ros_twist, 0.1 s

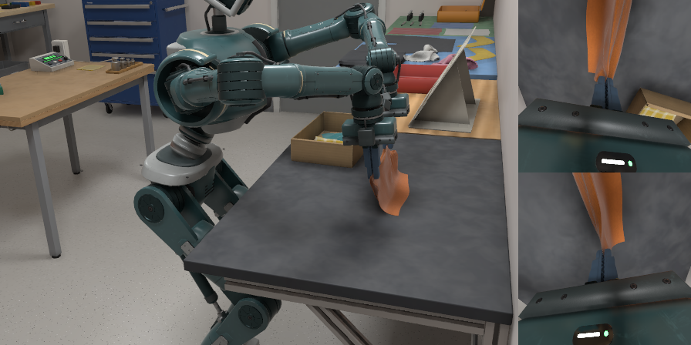R 477 -193 869, 13 0 -99, 99 1 13, 2. L 474 9 871, 12 0 -99, -99 1 -12, 2. Base. Camera 690 -1390 1358, -35 86 -37, 93 36 -4

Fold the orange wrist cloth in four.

right_twist: {linear: {x: -0.032, y: 0.079, z: 0.133}, angular: {x: -0.02, y: 0.26, z: 0.00}}
right_gripper: {position: 0.004}
left_twist: {linear: {x: -0.030, y: 0.087, z: 0.135}, angular: {x: -0.01, y: 0.31, z: 0.00}}
left_gripper: {position: 0.005}
cmd_vel: {linear: {x: 0.000, y: 0.000}, angular: {z: 0.00}}
